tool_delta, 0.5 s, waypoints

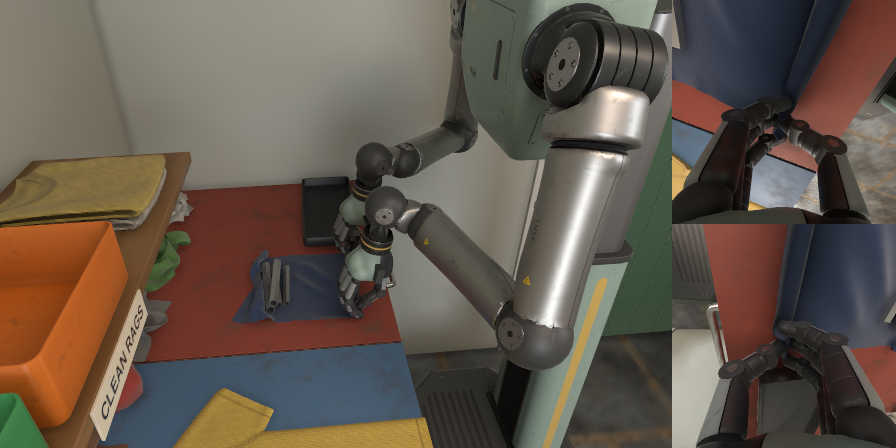R 18 685 951, -21 98 -1, -94 -21 -27, 0, tips 0 -6 142, 23 2 143, 0 12 147, -23 4 144. L 27 687 757, -22 98 -2, 94 22 27, 0, tips 0 3 142, 23 -1 144, 0 -13 148, -23 -2 143. Base. Camera 1511, -1 54 84, 100 3 0

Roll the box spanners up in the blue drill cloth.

R500500500500500500510t500490503i500511504m500502500r500510503 L500500500500500500509t500512503i500488502m500500498r500489503 B500500500
